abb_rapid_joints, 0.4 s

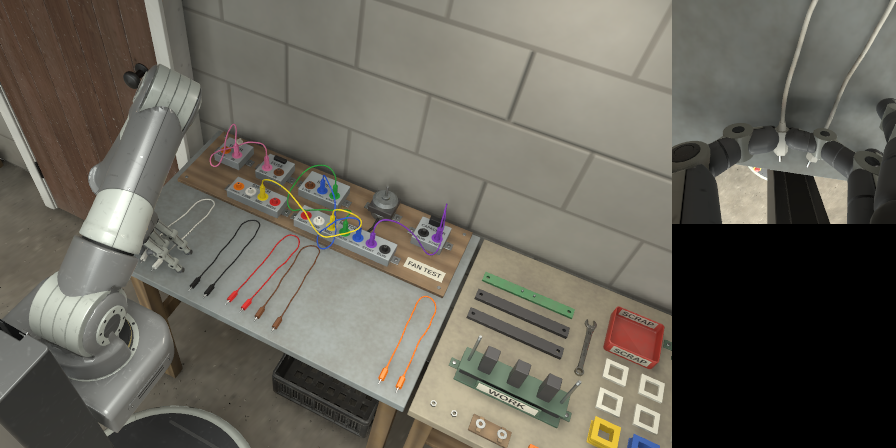R joints -4 58 38 118 117 -45 5, 417 247 11, 3 -10 -99, 25 -96 10, 5, tips 0 -17 157, 30 101 173, 0 11 160, -30 103 173. Torso joints 844. Base. Camera -219 -559 1289, 59 25 -77, 46 -89 6
MoveAbsJ [-4.4,57.6,37.8,118.3,117.0,-44.8,5.3], vmax, fine, tool0;
g_MoveTo 5.1;
Set_thumb [0.0,-17.2,157.2];
Set_index [30.3,101.2,173.4];
Set_middle [0.0,11.2,159.9];
Set_ring [-30.3,103.3,172.7];
Set_torso [844.2];
Set_base [0.0,0.0,0.0];

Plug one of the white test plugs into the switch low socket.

MoveAbsJ [-3.0,52.4,39.7,120.7,120.3,-46.0,4.6], vmax, fine, tool0;
g_MoveTo 0.0;
Set_thumb [0.0,-9.2,152.9];
Set_index [30.3,95.6,175.9];
Set_middle [0.0,-1.1,152.9];
Set_ring [-30.3,99.3,174.7];
Set_base [-0.1,0.0,0.0];
